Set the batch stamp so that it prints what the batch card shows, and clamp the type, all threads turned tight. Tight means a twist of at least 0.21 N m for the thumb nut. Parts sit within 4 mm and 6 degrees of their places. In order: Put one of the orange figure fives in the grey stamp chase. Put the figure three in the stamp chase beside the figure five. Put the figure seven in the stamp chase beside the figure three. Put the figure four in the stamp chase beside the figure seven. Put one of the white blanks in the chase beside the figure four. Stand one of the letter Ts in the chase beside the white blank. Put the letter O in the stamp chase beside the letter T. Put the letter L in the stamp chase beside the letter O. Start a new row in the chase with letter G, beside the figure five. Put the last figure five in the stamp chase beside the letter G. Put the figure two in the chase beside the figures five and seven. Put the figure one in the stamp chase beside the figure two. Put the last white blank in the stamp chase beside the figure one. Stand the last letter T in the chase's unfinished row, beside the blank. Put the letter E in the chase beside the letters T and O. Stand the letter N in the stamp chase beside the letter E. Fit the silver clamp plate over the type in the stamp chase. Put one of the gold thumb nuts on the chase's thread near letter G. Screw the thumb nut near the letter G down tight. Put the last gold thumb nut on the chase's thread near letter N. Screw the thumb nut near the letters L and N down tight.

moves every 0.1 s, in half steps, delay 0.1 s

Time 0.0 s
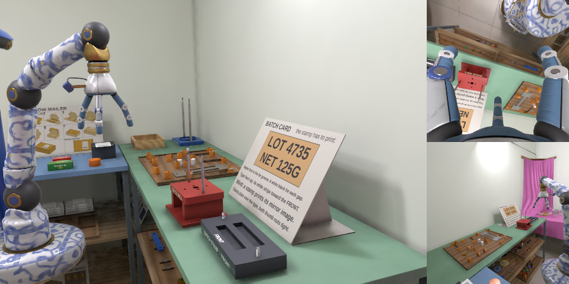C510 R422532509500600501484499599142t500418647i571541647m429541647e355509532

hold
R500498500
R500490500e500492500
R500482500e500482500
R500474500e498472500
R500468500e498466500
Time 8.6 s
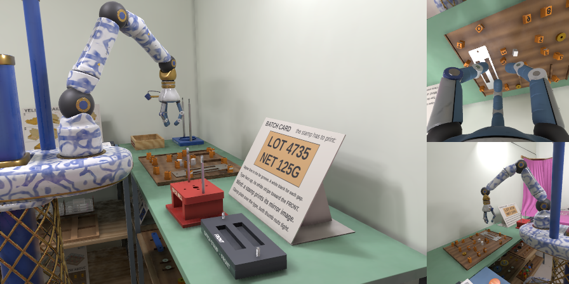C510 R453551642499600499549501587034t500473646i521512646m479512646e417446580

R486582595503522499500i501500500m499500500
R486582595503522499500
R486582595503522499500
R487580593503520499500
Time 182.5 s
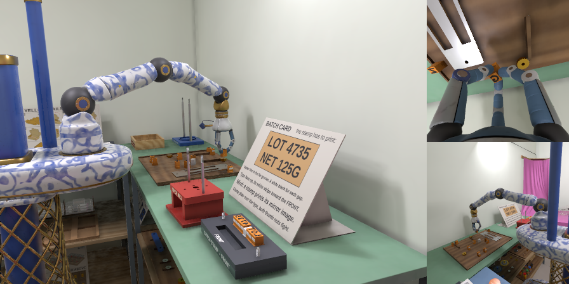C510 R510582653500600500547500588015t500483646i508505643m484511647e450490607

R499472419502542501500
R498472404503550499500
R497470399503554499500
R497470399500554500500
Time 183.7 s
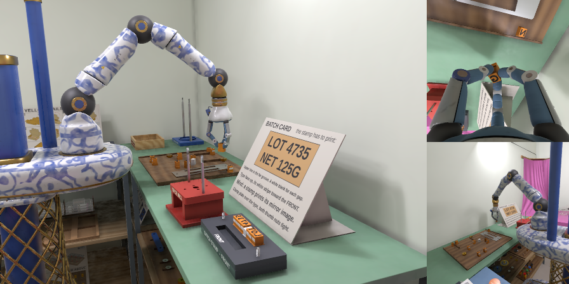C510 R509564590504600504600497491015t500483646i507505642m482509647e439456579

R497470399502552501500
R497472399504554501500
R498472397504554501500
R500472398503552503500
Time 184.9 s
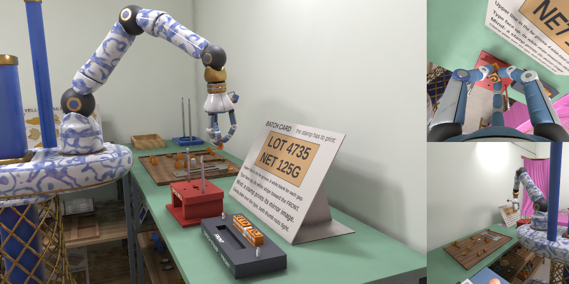C510 R508548524507599507527505404014t500483646i507505643m483509647e439454558

R499482400506554502500
R498484397506554502500
R498490402503550503500
R497498412503546503500
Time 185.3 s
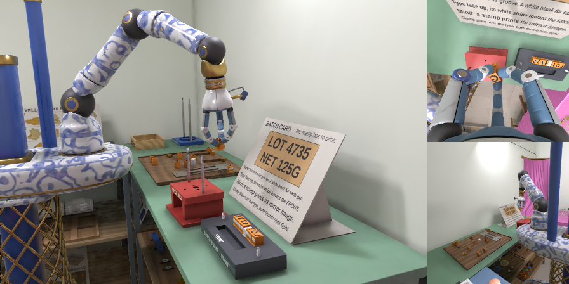C510 R507545504508599509491509401014t500483646i507505643m483509647e443458551

R499508432504536501500t500508497i500500499
R499514449502526501500
R499520461500520500500
R498530463500520500500
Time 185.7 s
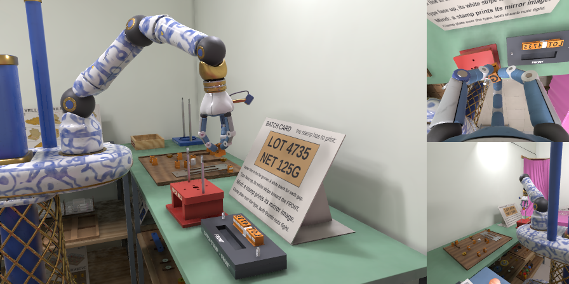C510 R507547490508599509465511407015t500483647i507505642m483509647e448465541

R500552453502524501500
R499574442504530501500
R499588436504534501500
R497592435502534501500
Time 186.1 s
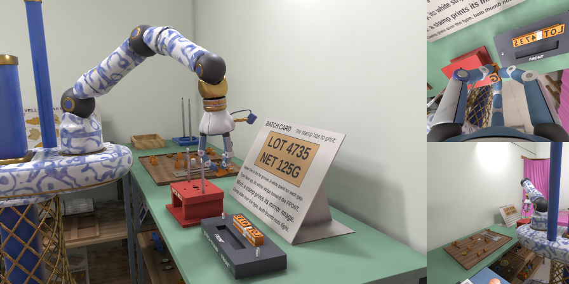C510 R507559480508599510449513415015t500483647i507505642m483509647e452472535

R497586442502530501500
R498572453502526501500
R499552466503518499500
R500532477501512498500
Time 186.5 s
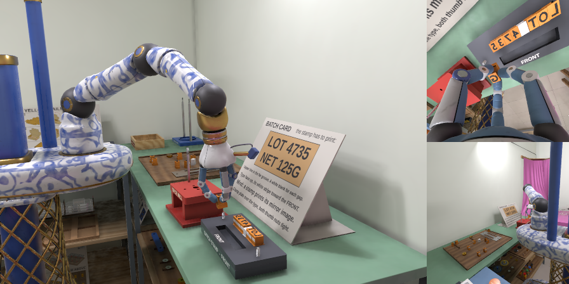C510 R507578467509599511431514429015t500483647i507505642m483509647e456489523

R500516487
hold
hold
hold
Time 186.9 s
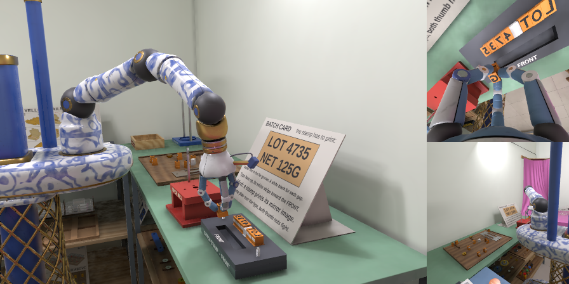C510 R507580466510599510429514431015t500483647i507505642m483509647e456491521

R499502497498492499500
R498506495497486497500
R498512493497486497500
R498516495497488497500
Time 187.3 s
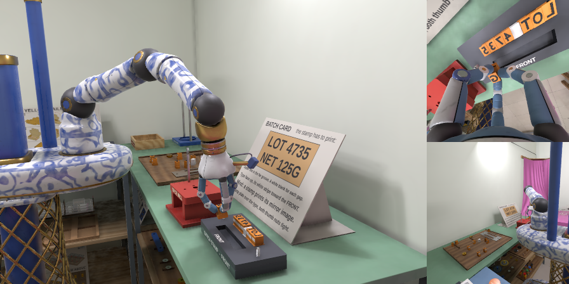C510 R506581465511599509434514426015t500483647i507505642m483509647e456490521

R499522496498492499500
R501524498
R500520500
R499514502
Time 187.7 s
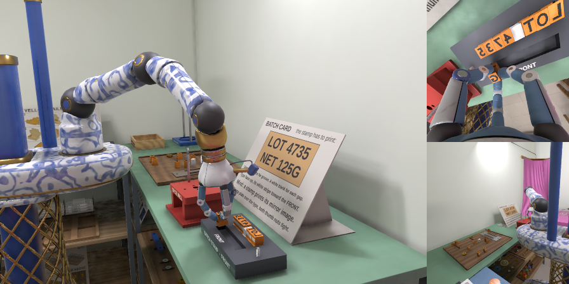C510 R506586464511599509437514423015t500483647i507505642m483509647e456493520

R496508501
R496504499
R500502500498500506500
R503506503496500511500
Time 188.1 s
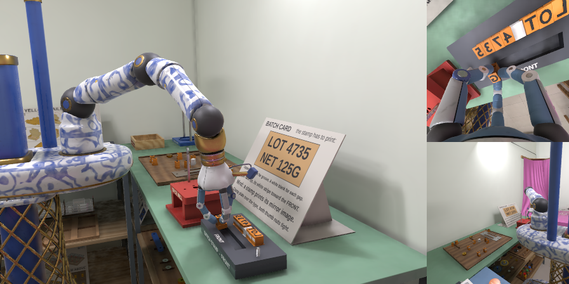C510 R506587464510599509437513423015t500482647i507505642m483509647e456494520

R503510503495500513500
R503508503497500509500
R501508504i499499500m511490493
R499506504499500502500
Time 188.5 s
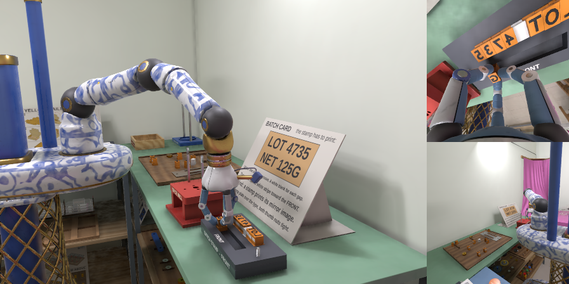C510 R506589465502600506437506423015t500482647i507505642m483509647e458498521

hold
R500500500
hold
Rm509489494
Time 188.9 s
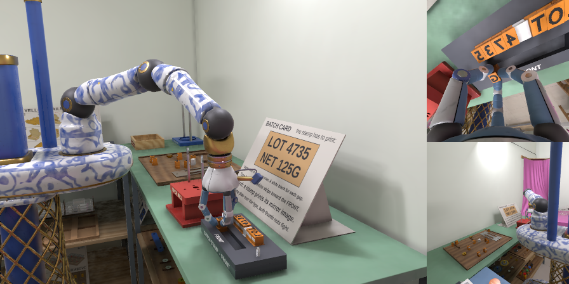C510 R506590465502600506437506423014t500482647i507504642m483509646e458498521

Rt500506498i500500499m507492496
Rt500502499i500500499m503497499
Rt500499500i501500500m500501500
Rt500499500i501501501m499501500
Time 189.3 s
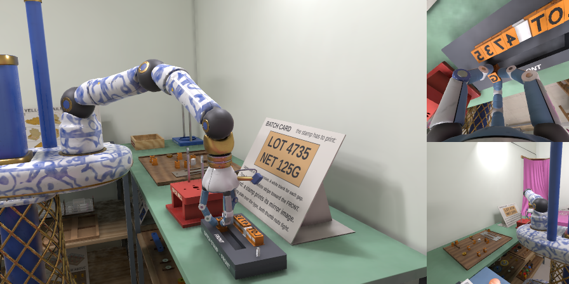C510 R506590465502600506437506423016t500481647i507504641m483510647e458498521

Rt500498500i502501501m498501500
Rt500498500i503502501m498501500
Rt500495499i507504501m496502499
Ri509505503m497501500
